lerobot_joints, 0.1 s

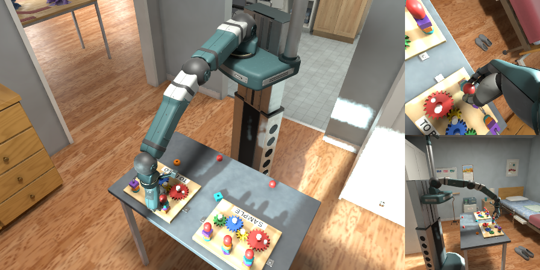R joints -22 90 37 52 -13, 620 232 100, -50 -35 -80, 65 46 -60, 25, tips 14 25 124, 21 67 125, 4 64 125. Torso joints 859. Base. Camera 852 863 1020, -42 -61 -67, -82 57 -2
{"j1.pos": -21.9, "j2.pos": 90.4, "j3.pos": 37.3, "j4.pos": 52.5, "j5.pos": -13.1, "grip.pos": 26, "thumb_x.pos": 13.9, "thumb_y.pos": 25.4, "thumb_z.pos": 124.2, "index_x.pos": 21.3, "index_y.pos": 66.6, "index_z.pos": 125.0, "middle_x.pos": 3.8, "middle_y.pos": 63.8, "middle_z.pos": 124.7, "t1.pos": 858.6, "forward.pos": 0.0, "left.pos": 0.0, "turn_left.pos": 0.0}

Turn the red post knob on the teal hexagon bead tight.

{"j1.pos": -20.3, "j2.pos": 88.1, "j3.pos": 42.1, "j4.pos": 49.7, "j5.pos": 12.9, "grip.pos": 11, "thumb_x.pos": 17.1, "thumb_y.pos": 35.4, "thumb_z.pos": 122.1, "index_x.pos": 20.8, "index_y.pos": 59.0, "index_z.pos": 123.1, "middle_x.pos": 3.9, "middle_y.pos": 61.4, "middle_z.pos": 123.9, "t1.pos": 858.5, "forward.pos": -0.1, "left.pos": 0.0, "turn_left.pos": 0.0}
